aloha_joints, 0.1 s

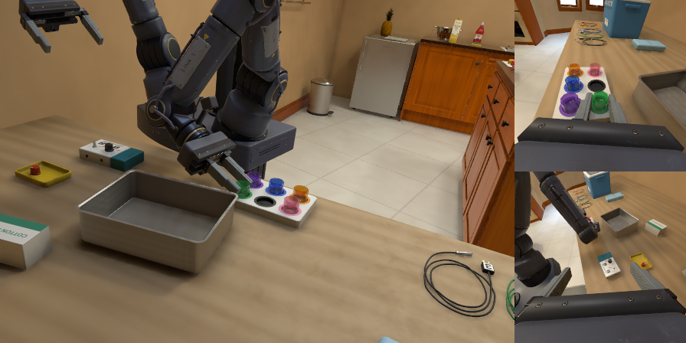R joints -14 18 -11 97 42 70 85, 444 -49 1051, -1 83 -56, 99 -6 -11, 110. L joints 5 41 4 117 -90 88 -22, 398 399 855, 0 91 -41, 100 0 0, 29. Torso joints 429. Camera 955 786 1202, -77 -48 -42, -57 81 11
[0.079, 0.708, 0.077, 2.049, -1.578, 1.538, -0.388, 0.26, -0.248, 0.306, -0.189, 1.686, 0.734, 1.219, 1.475, 1.00, 0.429]

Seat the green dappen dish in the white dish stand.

[0.082, 0.700, 0.081, 2.053, -1.576, 1.529, -0.388, 0.36, -0.248, 0.306, -0.189, 1.686, 0.734, 1.219, 1.475, 1.00, 0.429]
